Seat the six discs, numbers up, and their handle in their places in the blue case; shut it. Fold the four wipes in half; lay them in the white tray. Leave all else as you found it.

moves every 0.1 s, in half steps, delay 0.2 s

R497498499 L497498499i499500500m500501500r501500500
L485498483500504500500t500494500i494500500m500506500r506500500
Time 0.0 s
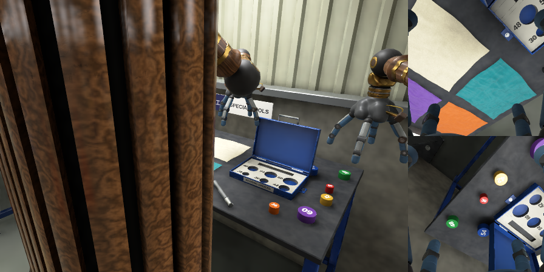C521 R639586448500600500426500568195t500390679i609500679m500609679r391500679e626524344 L543590547500600500574500432195t500610679i610500679m500390679r390500679e529527444

L465498459500510500500t500488500i488500500m500512500r512500500
L453498442500512500500t500489500i488500500m500512500r512500500
L451496437500514500500t500491500i489500500m500511500r511500500
L449496438500514500500t500494500i489500500m500511500r511500500
L450498439497514499500t500495500i489500500m500511500r511500500
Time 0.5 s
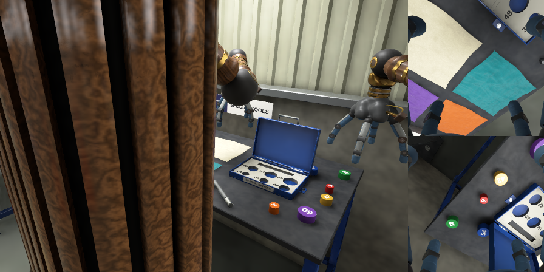C521 R639586448500600500426500568195t500390679i609500679m500609679r391500679e626524344 L537590540500600500570500428178t500599679i598500679m500402679r402500679e527533436

L451500441497514499500t500494500i489500500m500511500r511500500e487520458
L451500441498514501500t500493500i489500500m500511500r511500500e508502450
L452498439498512501500t500492500i489500500m500511500r511500500e518492450
L454498438496512502500t500492500i488500500m500511500r511500500e523486450
L465498452496510502500t500491500i495500500m500505500r505500500e520486467
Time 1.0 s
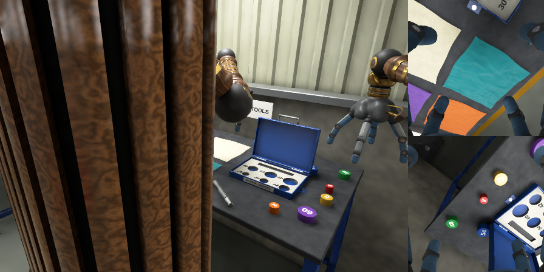C521 R639586448500600500426500568195t500390679i609500679m500609679r391500679e626524344 L523589522501600501558501419148t500588679i581500679m500420679r420500679e521542421

L483500477t500491500i495500500m500505500r505500500e513490490
L494502496t500491500i497500500m500504500r504500500e506494504
Lt500502500i498500500m500502500r502500500e503496507
Lt500494499i486500498m500514498r514500498
Lt500498500i499500500m500501500r501500500
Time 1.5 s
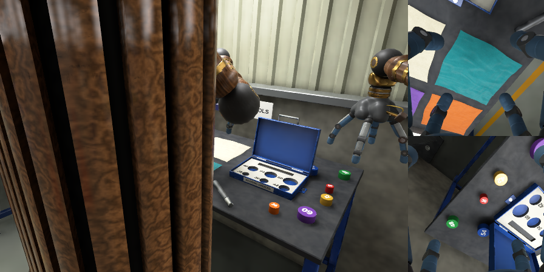C521 R639586448500600500426500568195t500390679i609500679m500609679r391500679e626524344 L518589515501600500554500416125t500574679i571500679m500429679r429500679e524540413

L497498497t500495500
L494498496t500498500
Lt500498500
hold
hold
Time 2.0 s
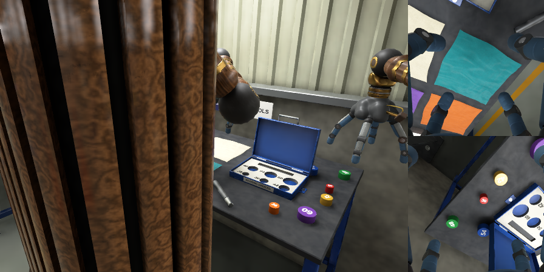C521 R639586448500600500426500568195t500390679i609500679m500609679r391500679e626524344 L517589514500600500554500416120t500571679i569500679m500431679r431500679e524540413

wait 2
L495500498
L493502499501502502500
L490506498
L490508498499502503500
L488510497499502503500
L488510497499504503500
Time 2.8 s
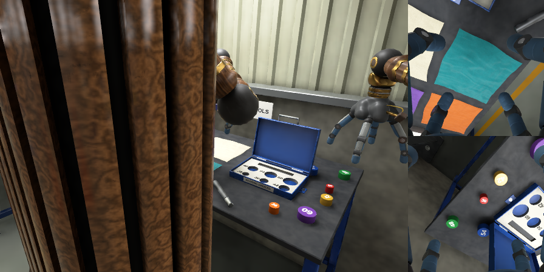C521 R639586448500600500426500568195t500390679i609500679m500609679r391500679e626524344 L517589514499600500553500415120t500570679i569500679m500431679r431500679e523541412

L485512496497504503500
L485514496498504505500
L480516496498504505500
L478518495498504505500
L476520496498506505500
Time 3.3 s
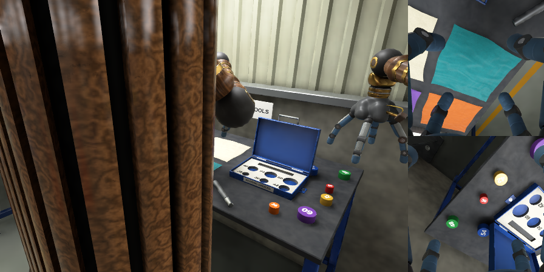C521 R639586448500600500426500568195t500390679i609500679m500609679r391500679e626524344 L513593513496600499550501414120t500570679i569500679m500431679r431500679e520543412

L476520496498506505500
L471522496497506508500e475518503
L469524495497506508500e471520505
L469524495497508508500e473520504
L468522497497510508500e473518504
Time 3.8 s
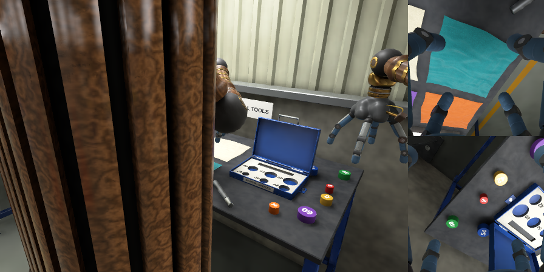C521 R639586448500600500426500568195t500390679i609500679m500609679r391500679e626524344 L507598512489599497545502411120t500570679i569500679m500431679r431500679e515547411

L469520499498510510500e471518505
L470518503499512512500
L476516509501514513500
L485508516502518514500e471516509
L497498521505522515500e473514513
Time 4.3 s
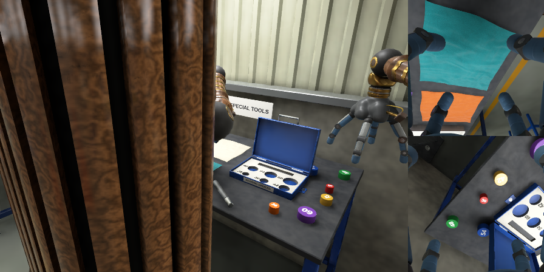C521 R639586448500600500426500568195t500390679i609500679m500609679r391500679e626524344 L499604512480598496537504407120t500570679i569500679m500431679r431500679e506552412

L508492523507522515500e479510512
L517488523507522515500e485506511
L522486523507524515500e487506510
L524486522509524514500e488506508
L524488520509524514500e486506509
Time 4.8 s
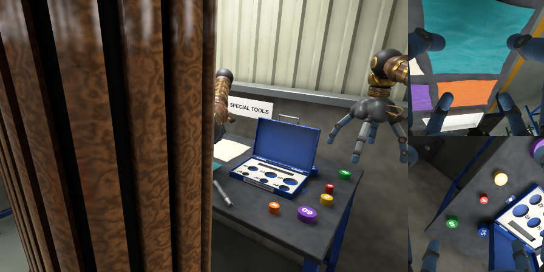C521 R639586448500600500426500568195t500390679i609500679m500609679r391500679e626524344 L498604517467594504519511403120t500570679i569500679m500431679r431500679e499556414

L525486517509524515500e486506509
L529486515509526515500e486504509
L531488514508526518500e485504507
L532490512508526518500e486506509
L532492507508528518500e483508506
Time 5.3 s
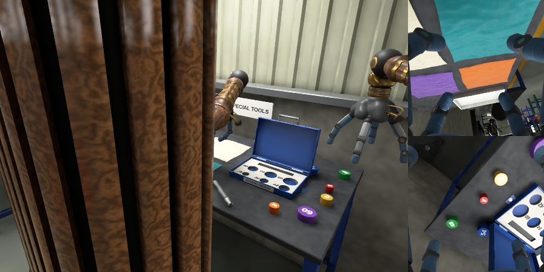C521 R639586448500600500426500568195t500390679i609500679m500609679r391500679e626524344 L506600523457588520494519402120t500570679i569500679m500431679r431500679e495558415

L535492504509530520500e482506504
L536494501507530521500e482504504
L537496498507530521500e485506505
L539498493508530523500e481508502
L541502488508530523500e480506500
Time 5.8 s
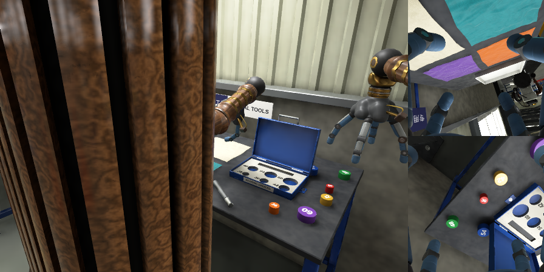C521 R639586448500600500426500568195t500390679i609500679m500609679r391500679e626524344 L516597527448575541462522410120t500570679i569500679m500431679r431500679e489560416

L541504483508532523500e480506500
L539506480508532523500e478506499
L541510474509532524500e478506499
L542514472508532523500e479506498
L538518472504530518500e479506498
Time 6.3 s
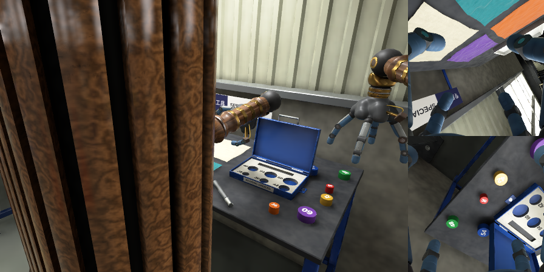C521 R639586448500600500426500568195t500390679i609500679m500609679r391500679e626524344 L527597524448561559436518425120t500570679i569500679m500431679r431500679e482562416

L531520477499522507500e484504503
L521520488494512496500e491502509
L513518499490504487500e498500514
L509514505487498482500e500498515
L508512507486496480500e503498516
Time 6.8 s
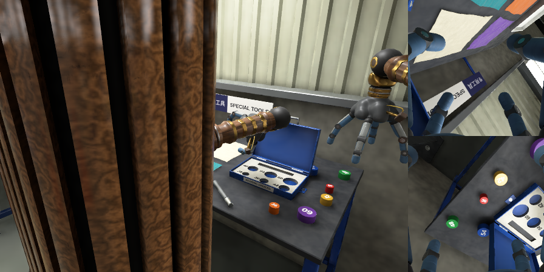C521 R639586448500600500426500568195t500390679i609500679m500609679r391500679e626524344 L538602518456551574417509444120t500570679i570500679m500431679r431500679e476564417

L508510507486498480500e501498517
L509508505486498480500e500498515
L508508503488496479500e501498517
L511506504489496481500e499498518
L511506504487498482500e499498518
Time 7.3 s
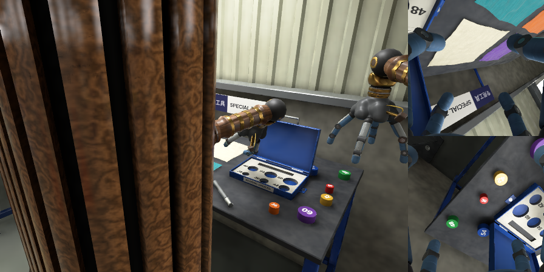C521 R639586448500600500426500568195t500390679i609500679m500609679r391500679e626524344 L542607519466568565421517442120t500570679i570500679m500431679r431500679e475564420

L512506501486498480500e499498516
L511504499486498480500e497498517
L513502499486498480500e495498518
L513502499486498480500e495498518
L512500497487498482500e495498518
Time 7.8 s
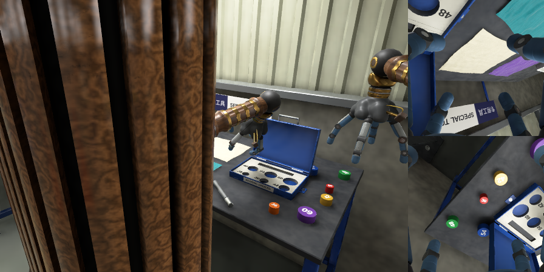C521 R639586448500600500426500568195t500390679i609500679m500609679r391500679e626524344 L546609519477580556426523437120t500570679i570500679m500431679r431500679e474564424

L512498497487500482500e495498518
L514498496487500482500e494498516
L513496494487500482500e492498517
L512496492487500482500e492500517
L510494493487498482500e492500517
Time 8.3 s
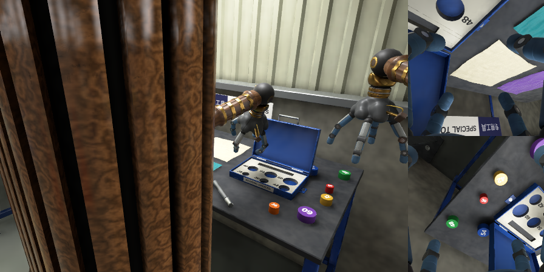C521 R639586448500600500426500568195t500390679i609500679m500609679r391500679e626524344 L551610518491589546432528433120t500570679i570500679m500431679r431500679e471563428

L511492490485500483500e492498517
L511492490485500483500e491498518
L510492489487500482500e490498516
L510490489487500482500e489498514
L509488487486502484500e490498516
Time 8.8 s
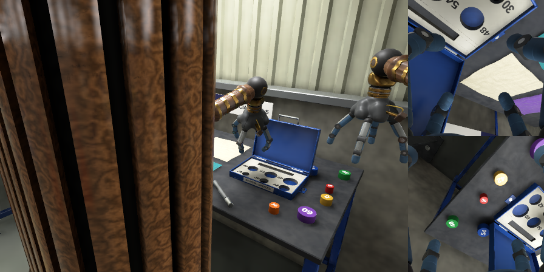C521 R639586448500600500426500568195t500390679i609500679m500609679r391500679e626524344 L555608516506594534437530429120t500570679i570500679m500431679r431500679e468563431

L509488487486502484500e490498516
L508488488488502484500e488498517
L506488489489504485500e488498517
L502492495488506488500e489498518
L500496500491508491500e489496523
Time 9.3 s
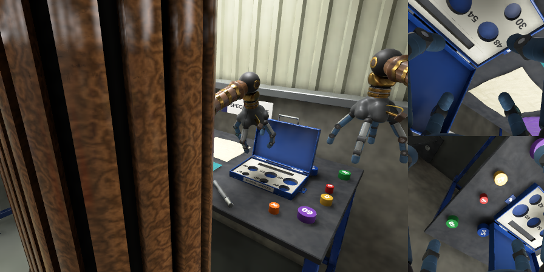C521 R639586448500600500426500568195t500390679i609500679m500609679r391500679e626524344 L559606512519595524441531426120t500570679i570500679m500431679r431500679e464564433

L496502506493510494500
L491506509495512494500e488494526
L487508510496514495500e481494526
L482508513496514495500e483494525
L484508512496514495500e483494525
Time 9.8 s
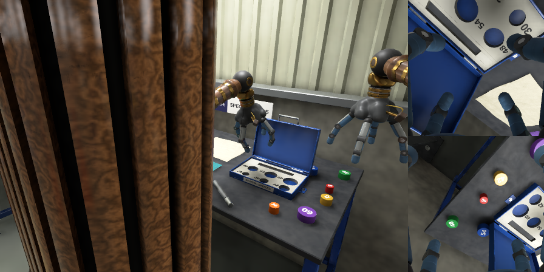C521 R639586448500600500426500568195t500390679i609500679m500609679r391500679e626524344 L560605512529595514438530427120t500570679i570500679m500431679r431500679e460563437

L485508511496512495500e482494528
L486508509497512497500e479492532
L489508505497514497500e478490534
L493504503497516499500e475486542
L497500499500516500500e474482548
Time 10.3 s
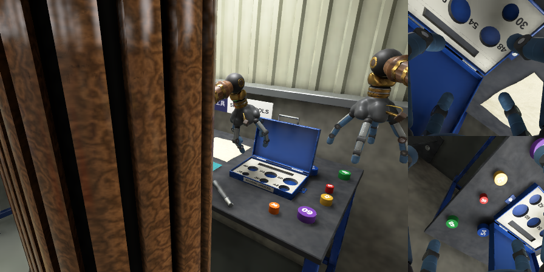C521 R639586448500600500426500568195t500390679i609500679m500609679r391500679e626524344 L556608515534594506430530435120t500570679i570500679m500431679r431500679e455562442

L502494495503518501500e473480550
L506484489505520502500e474478554
L509474481508524503500e476478553
L512468473510528502500e478476552
L513468465511530504500e480474551
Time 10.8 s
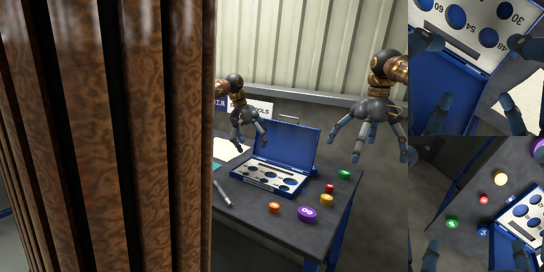C521 R639586448500600500426500568195t500390679i609500679m500609679r391500679e626524344 L556608514534594502420530448120t500570679i570500679m500431679r431500679e448558453

L507470464511530506500e482472550
L503476459511530506500e482472548
L498482457509528505500e481474544
L491486456507526506500e482474542
L486490456506526508500e484472541
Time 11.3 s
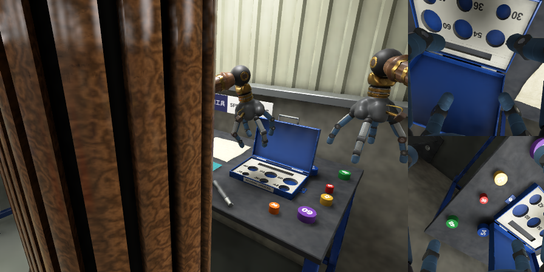C521 R639586448500600500426500568195t500390679i609500679m500609679r391500679e626524344 L559600505531595504408531476120t500570679i570500679m500431679r431500679e442552464

L482496456506526508500e485472538
L478500457506526508500e485474534
L474502457504524509500e486474531
L471504456502522510500e487474530
L467506458502520510500e487476528
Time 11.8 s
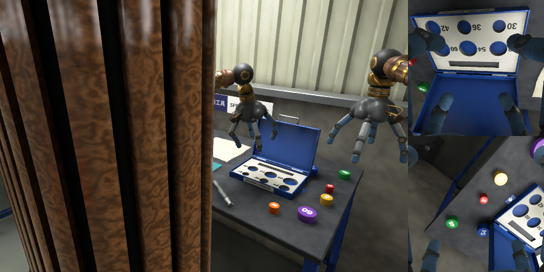C521 R639586448500600500426500568195t500390679i609500679m500609679r391500679e626524344 L555599494525597504403525501120t500570679i570500679m500431679r431500679e435545474

L466506461502520510500e486478526
L463508464500520509500e487478524
L462510465500518509500e489478523
L462508465500516509500e490478520
L463508467501516511500e491480519
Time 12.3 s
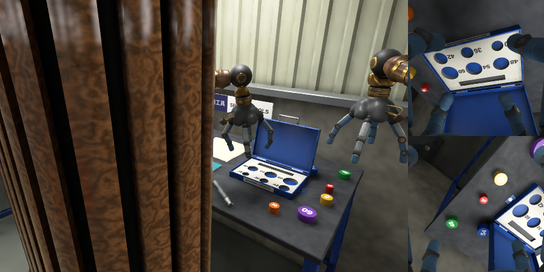C521 R639586448500600500426500568195t500390679i609500679m500609679r391500679e626524344 L546601483517598503404516521120t500570679i570500679m500431679r431500679e430539480

L462508471500514509500e492482517
L462510471500512509500e492484515
L464508475500512509500e492484515
L467506476499512507500e493484514
L468506478499510507500e494486511
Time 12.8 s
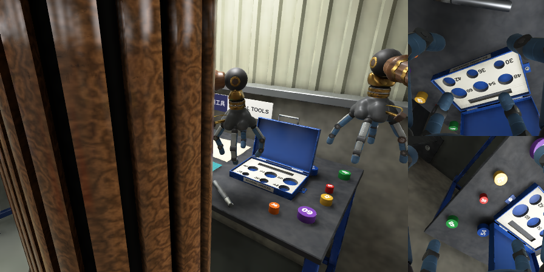C521 R639586448500600500426500568195t500390679i609500679m500609679r391500679e626524344 L536603475510600502406508534120t500570679i570500679m500431679r431500679e425534485

L469506481499508507500e495488509
L472504482499508507500e497490508
L475504485498508505500e497490508
L479502488498506505500e497492508
L481502487500504504500e499494507
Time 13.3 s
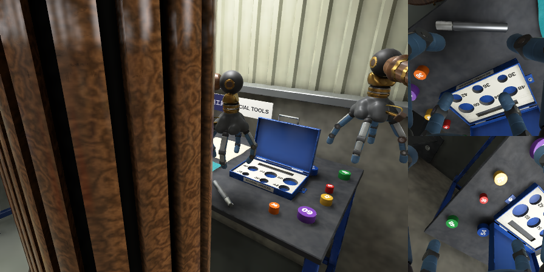C521 R639586448500600500426500568195t500390679i609500679m500609679r391500679e626524344 L527605469504600501410503543120t500570679i570500679m500431679r431500679e422530487

L484502490499504503500
L488500492
L491500495501502502500
L494500496
hold
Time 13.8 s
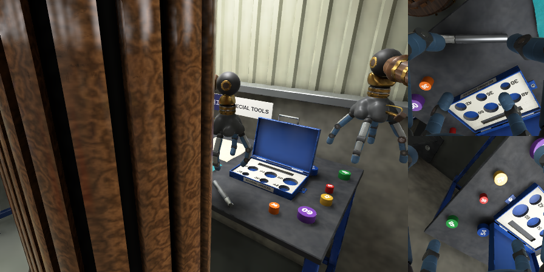C521 R639586448500600500426500568195t500390679i609500679m500609679r391500679e626524344 L523606467501600500412501547120t500570679i570500679m500431679r431500679e420528488

hold
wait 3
L501498497
hold
hold
L499504498i499500500m500501500r501500500
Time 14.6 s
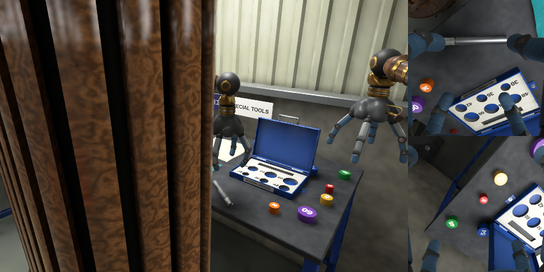C521 R639586448500600500426500568195t500390679i609500679m500609679r391500679e626524344 L522606466500600500412500547120t500570679i570500679m500431679r431500679e421528488

L498522496t500494500i494500500m500506500r506500500
L495542494t500488500i488500500m500512500r512500500
L493552494500498500500t500488500i488500500m500512500r512500500
L495554494t500488500i488500500m500512500r512500500
L494552492t500497499i496500499m500504499r504500499
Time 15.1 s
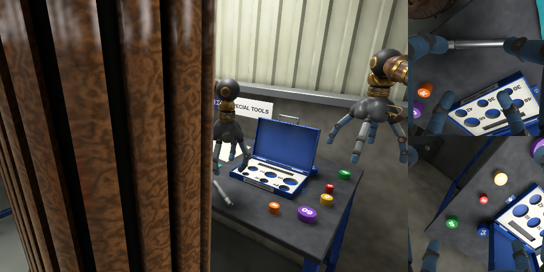C521 R639586448500600500426500568195t500390679i609500679m500609679r391500679e626524344 L522613466500600500412500547104t500562679i562500679m500438679r438500679e421529487

L494552492t500488497i484500496m500516496r516500496
L495552494499498498500t500496500i496500500m500504500r504500500
L495548494t500495499i492500498m500508498r508500498
L497528497t500486496i480500494m500520494r520500494
L498508496500500500500t500499500i498500500m500502500r502500500
